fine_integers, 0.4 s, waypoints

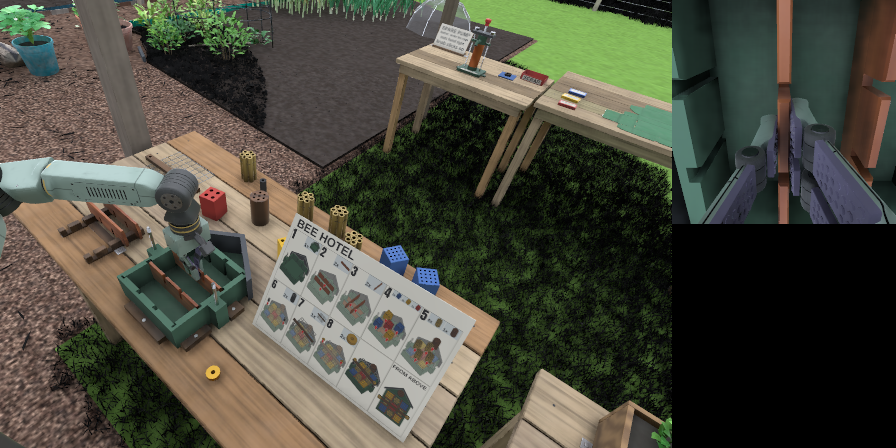R 539 -325 70, 0 0 -100, -67 74 0, 7. Base. Camera -100 -503 821, 71 -18 -68, -15 -98 10
53885,-32504,7022,-11306,29263,30,699,0,0,0

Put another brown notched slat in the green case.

53885,-32504,6522,-11304,29273,10,20,0,1,0
